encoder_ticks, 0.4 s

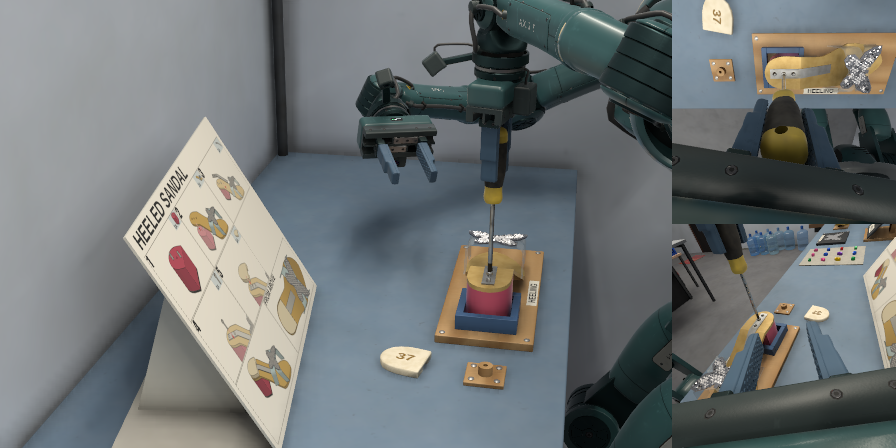R joints 60 6 -58 70 -60 72 -73, 431 151 170, -44 85 -28, 88 47 5, 46. L joints -28 113 50 133 118 -91 -134, 300 266 230, 0 1 -100, -20 -98 -1, 33. Torso joints 379. Base. Camera 160 1526 683, 25 -89 -39, -96 -26 -2
2734,2118,1391,2849,1361,2864,1222,46,1730,3331,2619,3559,3387,1017,528,33,379,0,0,2048

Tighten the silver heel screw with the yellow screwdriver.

2734,2119,1391,2850,1361,2864,1222,46,1780,3344,2574,3552,3406,1028,861,0,379,0,0,2048
